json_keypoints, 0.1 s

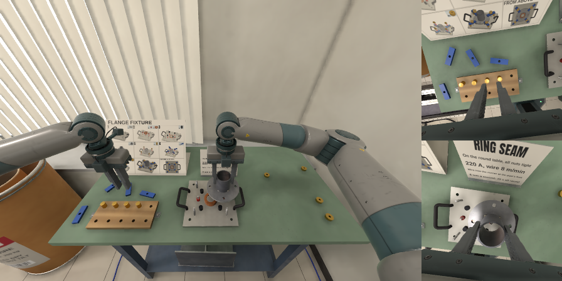R 524 -51 281, 0 -1 -100, 0 -100 1, 60. L 486 342 296, 0 0 -100, 0 -100 0, 25. Base. Head 0 35. Camera 145 1 756, 81 0 -58, 0 -100 0
{"right": {"points": [524.2, -50.7, 400.6, 523.9, -11.4, 280.3, 523.9, -91.3, 280.8]}, "left": {"points": [486.1, 341.8, 416.0, 486.2, 318.8, 296.0, 486.3, 364.2, 295.9]}, "base": [0.0, 0.0, 0.000], "head": [0.000, 0.619]}

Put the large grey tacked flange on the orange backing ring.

{"right": {"points": [508.3, -2.8, 388.7, 507.9, 31.7, 268.6, 508.0, -38.1, 268.8]}, "left": {"points": [485.7, 342.1, 416.1, 485.8, 319.1, 296.2, 485.9, 364.5, 296.1]}, "base": [0.0, -0.1, 0.000]}
